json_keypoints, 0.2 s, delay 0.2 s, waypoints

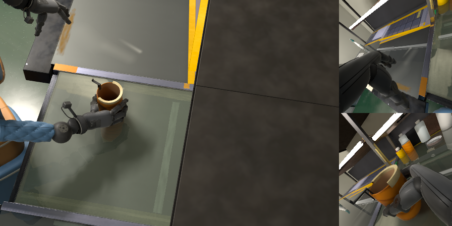R 402 -349 81, 74 61 -28, 63 -77 0, 86, tips 17 -3 124, 29 101 125, 6 97 125, -17 96 121. L 361 -48 216, 0 0 -100, -100 0 0, 96, tips 17 13 122, 29 -106 123, 6 -107 125, -18 -107 121. Camera -143 -1356 1713, 35 43 -83, 81 -58 4
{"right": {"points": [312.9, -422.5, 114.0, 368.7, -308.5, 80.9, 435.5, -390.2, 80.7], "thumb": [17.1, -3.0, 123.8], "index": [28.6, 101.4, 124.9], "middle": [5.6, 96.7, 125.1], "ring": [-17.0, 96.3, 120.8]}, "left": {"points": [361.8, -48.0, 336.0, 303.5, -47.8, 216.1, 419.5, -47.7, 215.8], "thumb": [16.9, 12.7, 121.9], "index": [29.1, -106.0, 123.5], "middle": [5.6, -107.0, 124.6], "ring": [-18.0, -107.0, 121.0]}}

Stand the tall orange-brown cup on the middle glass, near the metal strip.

{"right": {"points": [296.0, -402.8, 98.5, 353.9, -293.0, 65.4, 413.4, -362.5, 65.2], "thumb": [18.7, 12.5, 125.6], "index": [27.9, 94.6, 126.9], "middle": [5.6, 95.8, 125.1], "ring": [-17.0, 94.8, 121.0]}, "left": {"points": [362.0, -48.0, 336.1, 303.8, -47.9, 216.2, 419.8, -47.8, 216.0]}}
